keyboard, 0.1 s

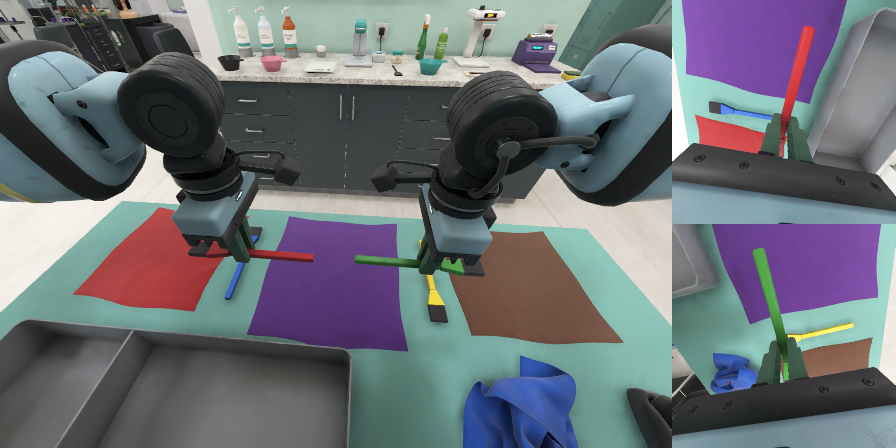R 136 298 211, -1 100 1, 9 -1 100, 11. L -140 288 225, 0 100 0, -10 0 -100, 11. Base. Head 0 46. Camera 1263, 0 72 70, 100 0 0

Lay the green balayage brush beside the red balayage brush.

R> d2 f1 x3 L> d4 f2 w1 x3
